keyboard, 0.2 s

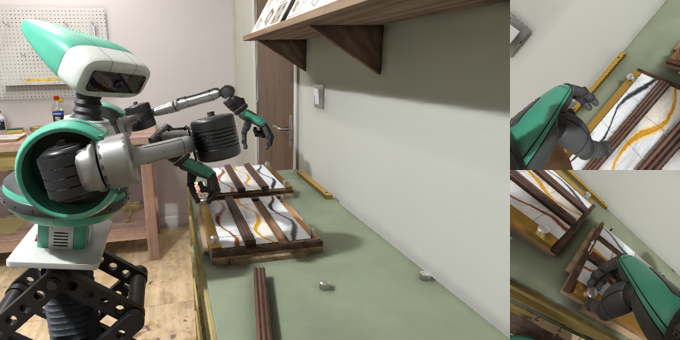R -163 389 1168, 0 100 0, 98 0 21, 17, tips 15 30 124, 24 63 126, 6 63 125, -10 40 66, -21 39 59. L 0 292 1477, -1 100 1, -99 -1 11, 64, tips 15 -8 124, 24 -87 125, 6 -87 125, -10 -40 66, -21 -39 60. Base. Camera 463, 0 25 97, 100 2 0

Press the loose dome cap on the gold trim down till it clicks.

R> r3 w1 x16 thumb 0 1 0 index 0 -1 0 middle 0 -2 -1 ring 0 -1 -2 little 0 0 -3
